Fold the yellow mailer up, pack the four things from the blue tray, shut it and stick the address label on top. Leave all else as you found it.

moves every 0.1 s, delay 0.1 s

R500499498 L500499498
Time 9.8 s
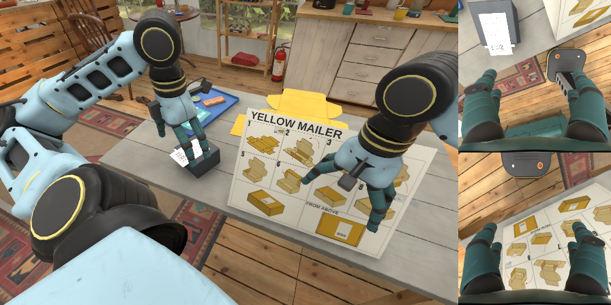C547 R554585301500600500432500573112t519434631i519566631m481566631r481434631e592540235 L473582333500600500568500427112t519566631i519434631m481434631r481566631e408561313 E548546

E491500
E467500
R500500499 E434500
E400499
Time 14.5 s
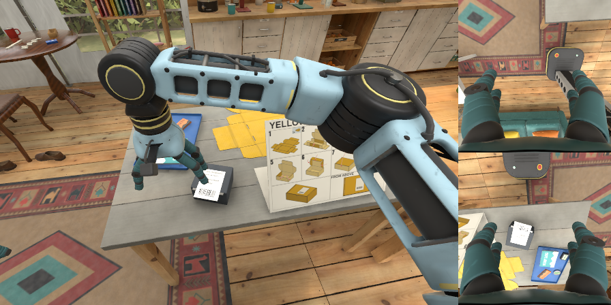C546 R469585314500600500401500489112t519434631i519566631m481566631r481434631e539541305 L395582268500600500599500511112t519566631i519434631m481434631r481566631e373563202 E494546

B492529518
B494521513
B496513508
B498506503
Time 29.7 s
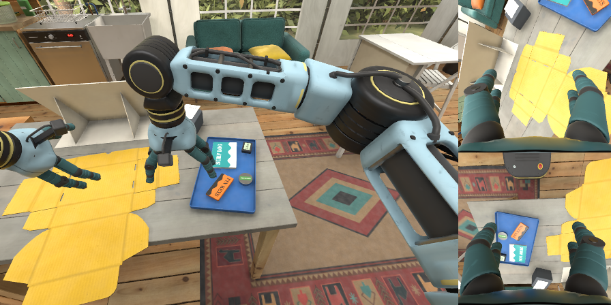C545 R474586320500600500401500489112t519434631i519566631m481566631r481434631e549543312 L416581332508569572534566433112t519566631i519434631m481434631r481566631e373555233 E494546

L543476550545556551500
L543478538543542526500
L536478526534524482500
L523475514520514442500
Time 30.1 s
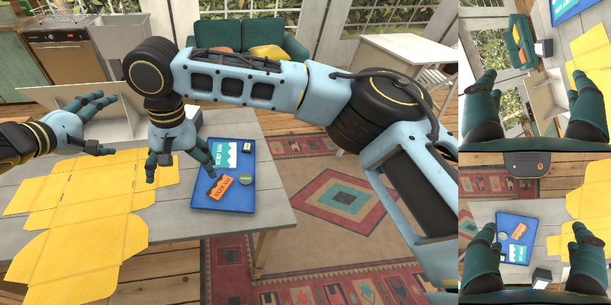C545 R474586320500600500401500489112t519434631i519566631m481566631r481434631e549543312 L429572346530535589480593470112t519566631i519434631m481434631r481566631e373550237 E494546

L497484503512507425500
L490483496515510427500e508584465
L500469490527520448500e511577481
L520470479536530475500e512555495
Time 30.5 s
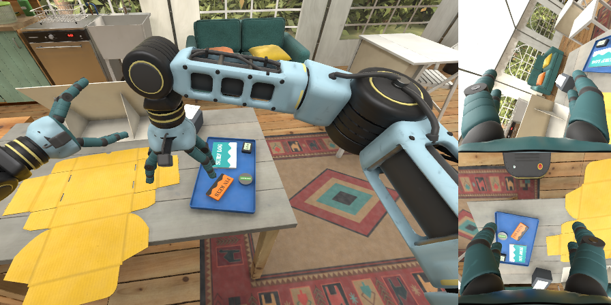C545 R474586320500600500401500489112t519434631i519566631m481566631r481434631e549543313 L427563344550485585551585486112t519566631i519434631m481434631r481566631e375570230 E494546

L539470467548532511500e509534502
L552477457559526538500e507523507
L558483454570519552500e506517513
L556498457573516556500e504510517
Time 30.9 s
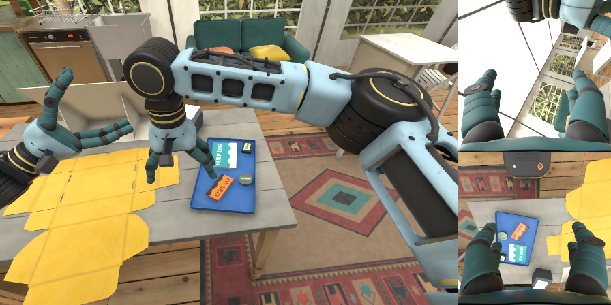C545 R474586320500600500401500489112t519434631i519566631m481566631r481434631e549543312 L442553329580462546527592529112t519566631i519434631m481434631r481566631e377580234 E494546

L548515464572516555500e504505521
L538528475568517555500e502500522
L527537487563517554500e501494523
L515540498558516553500e500490522
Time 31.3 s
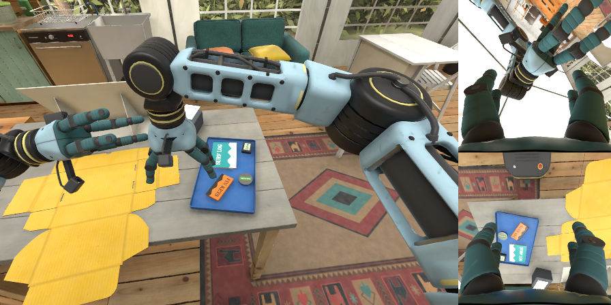C545 R474586320500600500401500489112t519434631i519566631m481566631r481434631e549543312 L457560317599499512490547588112t519566631i519434631m481434631r481566631e380584245 E494546

L503539508552515551500e499486520
L493534517546513549500e499484519
L485535512533510549500e494476509
L477540497515504552500e486464495
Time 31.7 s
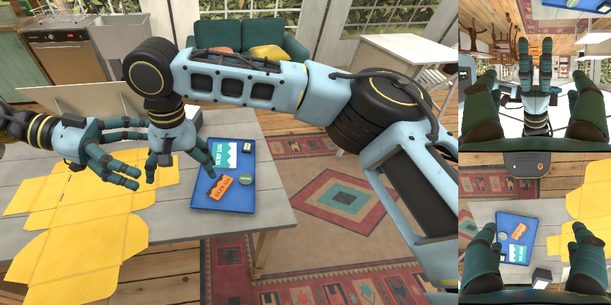C545 R474586320500600500401500489112t519434631i519566631m481566631r481434631e549543312 L456574319587549509496489599112t519566631i519434631m481434631r481566631e381581255 E494546

L468542483502496552500e480456480
L461539476496489548500e481455474
L458531477495487541500e483460470
L460523481496486534500e487466472
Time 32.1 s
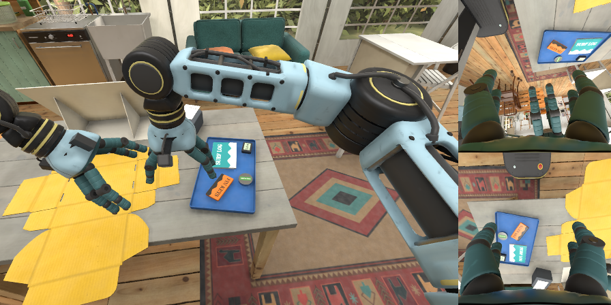C545 R474586320500600500401500489112t519434631i519566631m481566631r481434631e549543312 L443588312547587514496486599112t519566631i519434631m481434631r481566631e377570251 E494546

L467516486497488526500e489471473
L475511491499490519500
L484506494499494512500
hold
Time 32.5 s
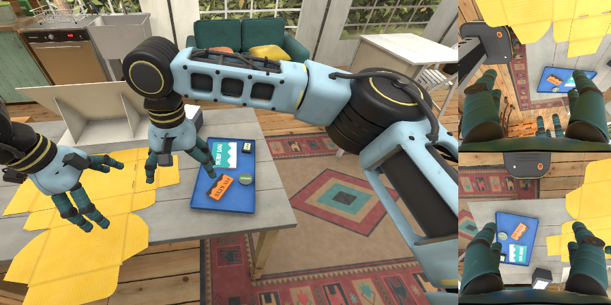C545 R474586320500600500401500489112t519434631i519566631m481566631r481434631e549543312 L433592307522596516487486598112t519566631i519434631m481434631r481566631e375564247 E494546

hold
hold
hold
hold
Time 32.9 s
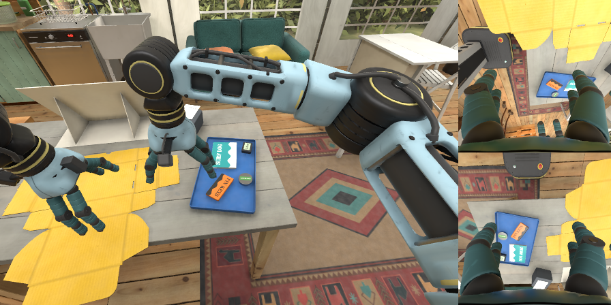C545 R474586320500600500401500489112t519434631i519566631m481566631r481434631e549543312 L432592307519597516487486598112t519566631i519434631m481434631r481566631e375564247 E494546

L501501503
L502501504
L502501505
hold
hold
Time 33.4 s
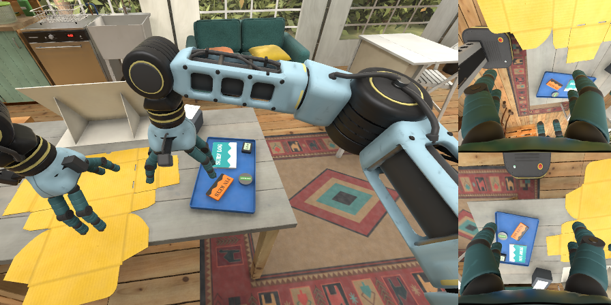C545 R474586320500600500401500489112t519434631i519566631m481566631r481434631e549543312 L432592307519597516487487598112t519566631i519434631m481434631r481566631e375564248 E494546

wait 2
R499502503500500501500
R497504508502502503500
R494506515505505507500
R489509525509508512500
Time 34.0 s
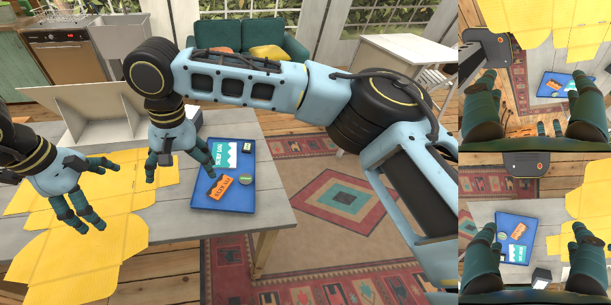C545 R474587321499600501400499490112t519434631i519566631m481566631r481434631e549544312 L432592307519597516487486598112t519566631i519434631m481434631r481566631e375564248 E494546

R485510535513511518500
R481510545516513524500e522512504
R478507552519514530500e527518504
R477501557522514535500e533523503
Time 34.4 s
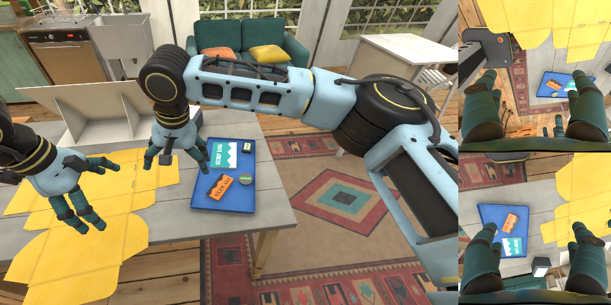C545 R468590332480596517402479501112t519434631i519566631m481566631r481434631e555549314 L432593307519597516487486598112t519566631i519434631m481434631r481566631e375564248 E494546

R477492558525512540500
R480481553526508545500
R483469543527502548500
R489457527529494550500e547531492
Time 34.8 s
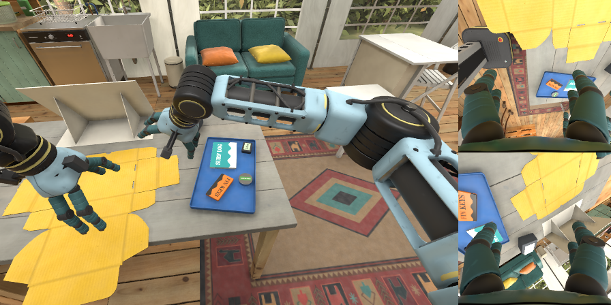C545 R460586351445571545422438502112t519434631i519566631m481566631r481434631e566558314 L432593307519597516487486598112t519566631i519434631m481434631r481566631e375564248 E494546

R496444508533484548500e549529488
R505433484539474543500e550527484
R515427459548466534500e552524480
R525431437557460524500
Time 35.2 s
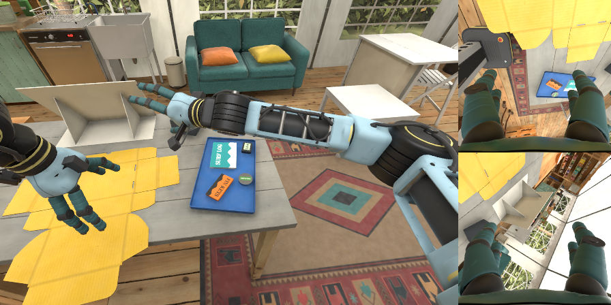C545 R457565353413514547466414463112t519434631i519566631m481566631r481434631e580566310 L432593307519597516487487598112t519566631i519434631m481434631r481566631e375564247 E494546

R535447420566458511500e548516475
R543474413572458499500e547511473
R549507416575461487500e542505473
R555540431574465475500e540501472
